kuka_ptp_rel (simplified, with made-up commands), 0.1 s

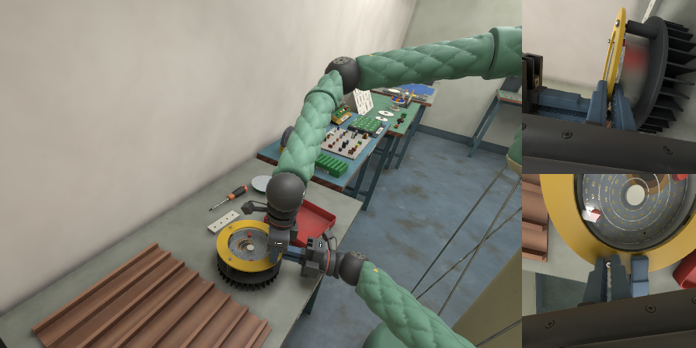R joints 74 18 -103 85 -105 71 -104, 769 62 101, 1 0 -100, -7 -100 0, 7. L joints 38 33 -85 98 -58 -61 19, 756 27 85, 98 -19 -1, -1 0 -100, 7. Torso joints 884. Base. Camera 841 551 658, -2 -85 -53, -100 -3 9

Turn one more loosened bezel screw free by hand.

R: PTP_REL {A1 0.48, A2 -0.03, A3 -0.69, A4 0.12, A5 0.44, A6 -0.53, A7 -9.71}
R: GRIP(4.7)
L: GRIP(0.0)
